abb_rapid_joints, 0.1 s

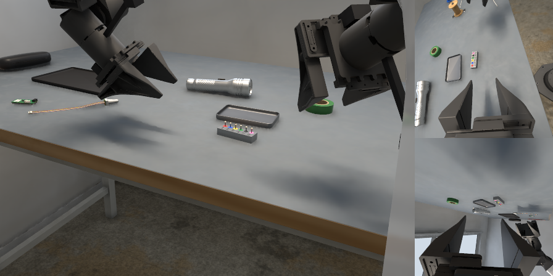R joints 15 49 63 21 57 -28, 630 -69 911, 45 68 -57, -84 54 -2, 75. L joints -5 42 85 32 49 100, 569 199 899, 33 -63 -70, -94 -21 -26, 50. Camera 101 -252 1085, 73 55 -40, 61 -79 3
T_ROB_R: MoveAbsJ [15.1,49.3,62.9,20.8,57.2,-28.4], vmax, fine, tool0;
T_ROB_R: g_MoveTo 75.0;
T_ROB_L: MoveAbsJ [-4.9,41.6,85.3,31.5,49.2,100.0], vmax, fine, tool0;
T_ROB_L: g_MoveTo 49.9;

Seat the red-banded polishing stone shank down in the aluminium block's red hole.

Stop;
